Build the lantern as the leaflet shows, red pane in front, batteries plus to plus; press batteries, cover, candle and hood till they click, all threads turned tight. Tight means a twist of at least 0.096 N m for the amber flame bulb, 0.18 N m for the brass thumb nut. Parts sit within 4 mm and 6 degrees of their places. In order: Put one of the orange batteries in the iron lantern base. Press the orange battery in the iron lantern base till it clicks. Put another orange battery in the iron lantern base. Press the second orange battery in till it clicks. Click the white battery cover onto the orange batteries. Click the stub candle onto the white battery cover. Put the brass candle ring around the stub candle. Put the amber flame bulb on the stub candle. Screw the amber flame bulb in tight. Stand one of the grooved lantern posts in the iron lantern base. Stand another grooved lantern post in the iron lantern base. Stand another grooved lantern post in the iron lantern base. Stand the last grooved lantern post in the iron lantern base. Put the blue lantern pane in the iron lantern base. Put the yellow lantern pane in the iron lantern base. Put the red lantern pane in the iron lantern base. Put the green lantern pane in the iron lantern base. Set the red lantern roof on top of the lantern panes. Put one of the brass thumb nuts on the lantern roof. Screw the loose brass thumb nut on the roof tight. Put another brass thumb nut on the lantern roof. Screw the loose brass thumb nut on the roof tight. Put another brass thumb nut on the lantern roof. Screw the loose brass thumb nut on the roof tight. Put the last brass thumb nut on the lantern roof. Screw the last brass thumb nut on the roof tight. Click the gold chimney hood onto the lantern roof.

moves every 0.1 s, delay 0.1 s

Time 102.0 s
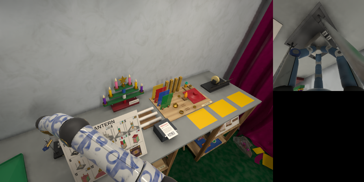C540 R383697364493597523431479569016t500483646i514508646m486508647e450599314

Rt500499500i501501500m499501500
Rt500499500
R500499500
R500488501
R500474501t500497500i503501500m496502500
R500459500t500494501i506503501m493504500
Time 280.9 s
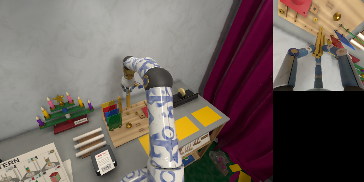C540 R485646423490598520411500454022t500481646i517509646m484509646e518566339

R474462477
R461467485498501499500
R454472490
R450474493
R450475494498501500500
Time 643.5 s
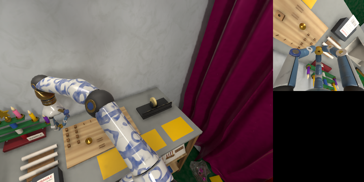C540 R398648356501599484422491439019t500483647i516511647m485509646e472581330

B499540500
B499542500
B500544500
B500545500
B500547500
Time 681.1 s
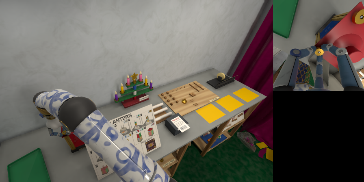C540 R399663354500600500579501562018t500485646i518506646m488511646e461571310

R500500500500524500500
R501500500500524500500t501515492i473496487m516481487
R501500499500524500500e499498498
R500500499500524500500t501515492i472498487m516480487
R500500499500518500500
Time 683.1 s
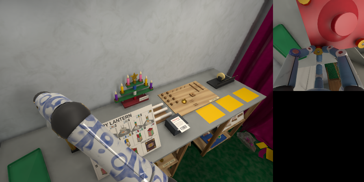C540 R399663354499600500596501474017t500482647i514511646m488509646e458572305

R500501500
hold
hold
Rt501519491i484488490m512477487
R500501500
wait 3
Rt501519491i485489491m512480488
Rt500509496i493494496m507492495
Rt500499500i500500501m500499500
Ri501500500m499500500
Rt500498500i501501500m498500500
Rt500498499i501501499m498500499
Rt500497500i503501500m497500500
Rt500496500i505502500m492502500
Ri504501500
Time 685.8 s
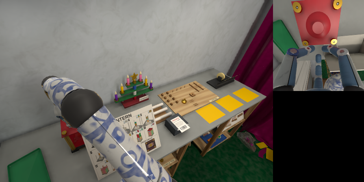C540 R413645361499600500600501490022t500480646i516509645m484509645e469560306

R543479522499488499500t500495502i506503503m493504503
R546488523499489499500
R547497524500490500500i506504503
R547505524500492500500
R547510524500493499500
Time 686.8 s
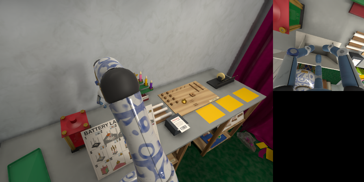C540 R462641387500600500597501526026t500479646i518511647m482510646e491552316

R547513523500493500500
R547513524501493499500
R547513524501493499500
R547513523500493500500
R547513523500493500500
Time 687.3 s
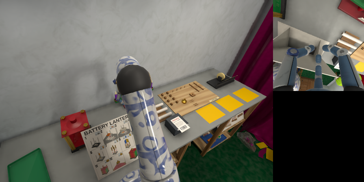C540 R490648401500600500592500540026t500479646i518511647m482511646e502557327

R546513524501493500500
R546512524501493500500
R547512523500493500500
R547513523500493500500
R546513524501492500500
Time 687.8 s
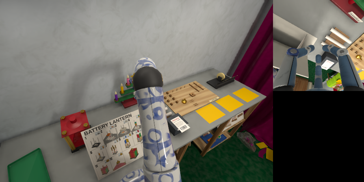C540 R512654413500600499587501550026t500479646i518511647m482511646e511564337

R546514524501492500500
R546517523501493500500
R540525521501494500500
R532535517501495499500
R521544511501497499500
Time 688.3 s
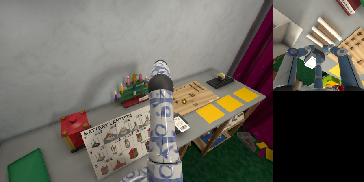C540 R536663425499600499579501561026t500479646i518511647m482511646e524579348

R509551505
R502546501
R499534500
R499519499
R499508500
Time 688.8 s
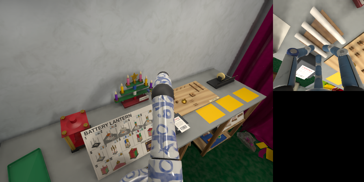C540 R542685428500600500577500563026t500479646i518511647m482511646e528594353

hold
hold
hold
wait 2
B500495500
B500487501
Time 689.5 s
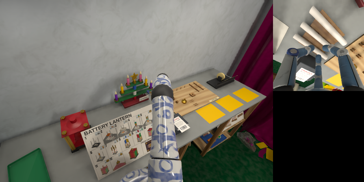C540 R542686428500600500577500563026t500479646i518511647m482511646e527594353

B500479501
B500472501
B501464501
B501458502
B501453502
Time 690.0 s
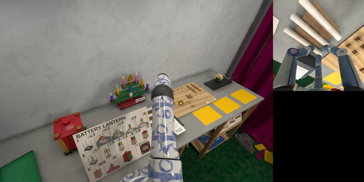C540 R542686428500600500577499563026t500479646i518511647m482511646e528594354

B500449502
B500446502
B501445502
B501445502
B501447502
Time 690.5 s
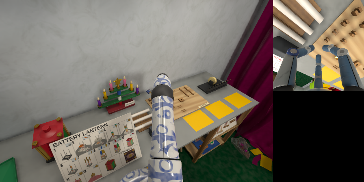C540 R542686428500600500577500563026t500479646i518511647m482511646e527594354

B500450502
B500454502
B501460502
B501467502
B500474501
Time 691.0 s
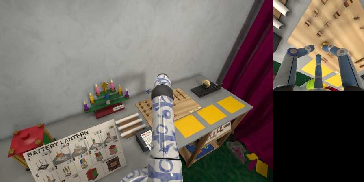C540 R541686428500600500577500563026t500479646i518511647m482511646e527594353

B500482500
B500491500
hold
hold
hold
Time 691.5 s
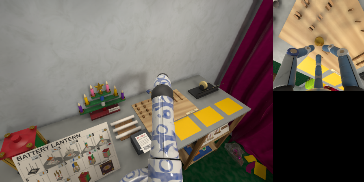C540 R542686428500600500577500563026t500479646i518511647m482511646e528594353

hold
hold
R504507501
R507512503
R506510503
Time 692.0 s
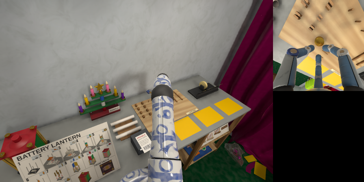C540 R542687428500600500577500563026t500479646i518511647m482511646e528595354

hold
hold
hold
hold
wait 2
R500513499500501501500
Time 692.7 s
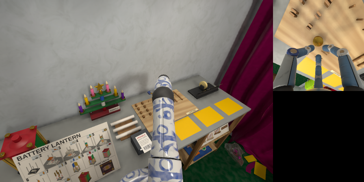C540 R544689429500600500577500563026t500479646i518511647m482511646e529598354

R499524499501501501500
R499528500
R500524499501500500500
R500517499
R500510500
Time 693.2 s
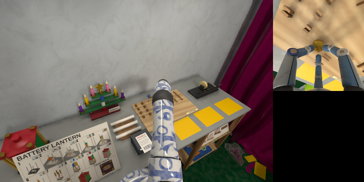C540 R543699429499600501578500563026t500479646i518511647m482511646e529603355

R500505500
hold
hold
Rt500502500i497498500m502499500
Rt500505500i496497500m504498500
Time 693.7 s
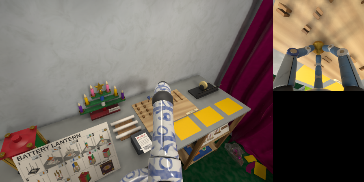C540 R543702429499600501578500563026t500479646i518510647m482510646e529605356

Ri495497500
Rt500505500i495497500m504498500
Rt500505500i495497500m504497500
Ri495497500m504497500
Rt500505500i495497500m504497500
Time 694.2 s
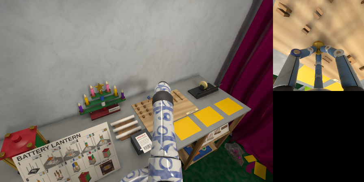C540 R543702429499600501578500563012t500486646i512507647m487507647e529605356

Rt500501500i498499499m501500500
Rt500503498i494497496m505498497
Rt500506496i490495493m509495494
Rt500509495i488493493m512493493
Rt500508496i489494494m511494494
Rt500506497i491495495m509495495
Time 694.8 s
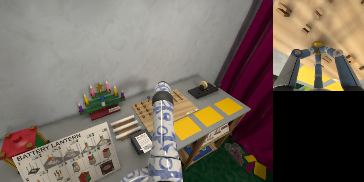C540 R543702429499600502578499563008t500488646i510505646m488506646e529605356

Rt500505498i492496496m507496496
hold
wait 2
R500502500
R500502501
hold
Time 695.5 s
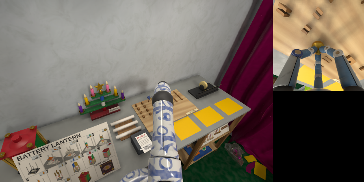C540 R543702429499600502578499563008t500488646i510505646m488506646e529605356

Rt500507497i491496496m509496496
Rt500508496i490495495m511495495
hold
R500499500t500511494i486492491m515492491
R500494500t500512494i485492491m516492491
R495484498t500510495i487493492m514493492
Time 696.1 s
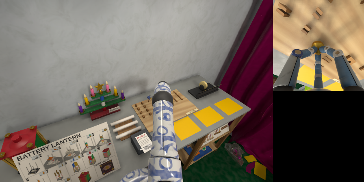C540 R543702429499600501578500563008t500488646i510505646m488506646e529605356

R486473495500499500500t500507496i489494494m511494494
R474470490500497500500t500508496i488494493m512494493
R463475485500496500500
R456480483499496500500t500509495i487493492m513493492
R453482482499496500500t500511495i485492491m515492491
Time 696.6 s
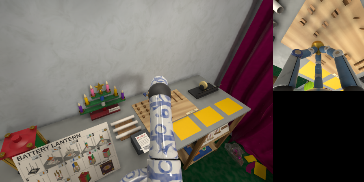C540 R533689425499600502576499565008t500488646i510505646m489506646e523589352

R453482482499495500500t500511494i484492490m516491490
R453482482499495500500
R453482482499495500500
R454482482499495500500t500509495i487493492m513493492
R454482482499495500500t500508496i488494493m512494493
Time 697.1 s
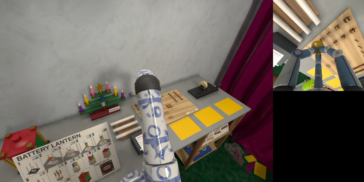C540 R508679415500600502570499572007t500488646i510505646m489506646e509575344

R454482483499496500500
R453482483500496500500i489495494m511494494
R454483482500495500500
R454482482499495500500
R454482482499495500500
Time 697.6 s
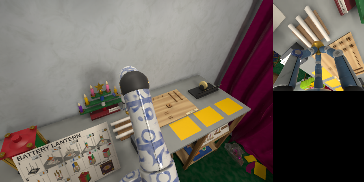C540 R481668404500600502562499578008t500488646i510505646m489506646e496565334

R453483482499495500500
R453483482499495500500
R454483483500496500500
R454482483500496500500
R453482482500495500500
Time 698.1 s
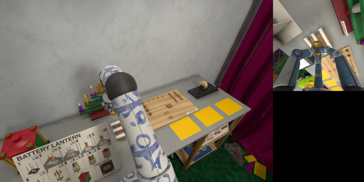C540 R458659395500600501556499583008t500488646i510505646m489506646e488563327

R453483483499495501500
R454483483499495501500
R454482483500495500500
R453482482500495500500
R453483482500495500500
